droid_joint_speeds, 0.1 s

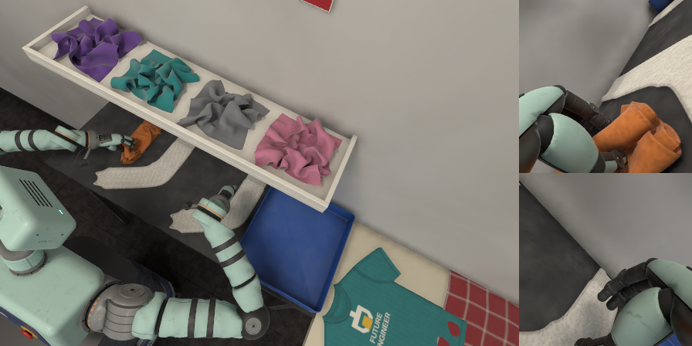R joints 54 84 -13 131 96 -101 88, 524 -280 902, 8 0 -100, 100 0 8, 43, tips 13 12 104, 18 67 105, 3 68 105. L joints 49 74 -31 128 65 -45 41, 547 157 825, 31 -26 -91, -69 60 -41, 11, tips 13 -27 104, 18 -50 105, 3 -52 105. Torso joints 100. Base. Camera 230 -444 1776, 45 12 -89, 46 -88 12

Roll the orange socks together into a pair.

[0.00, 0.00, 0.00, 0.00, 0.00, 0.00, 0.00, 0.47, 0.000, 0.000, 0.000, 0.000, 0.000, 0.000, 0.000, 0.000, 0.000, 0.62, 0.14, -0.36, -0.14, 0.89, -0.48, -0.14, 1.00, 0.000, 0.000, 0.000, 0.000, 0.000, 0.000, 0.000, 0.000, 0.000, 0.000, 0.000, 0.000, 0.00]
